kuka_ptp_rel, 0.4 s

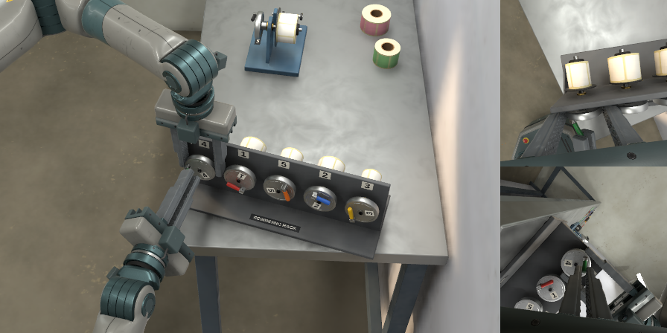R joints 41 -6 -69 90 26 -18 66, 525 403 956, 28 96 1, -56 16 81, 8. L joints 83 67 -78 110 85 -98 115, 544 449 946, 2 8 -100, 96 -28 0, 60. Torso joints 672. Camera 671 -434 2028, -3 63 -78, 100 5 0

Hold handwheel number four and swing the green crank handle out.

R: PTP_REL {A1 -1.50, A2 -0.34, A3 -0.04, A4 0.16, A5 -1.03, A6 -0.04, A7 -0.50}
R: GRIP(0.2)
L: PTP_REL {A1 -0.03, A2 0.06, A3 0.00, A4 -0.07, A5 0.00, A6 0.05, A7 -0.10}
L: GRIP(49.4)
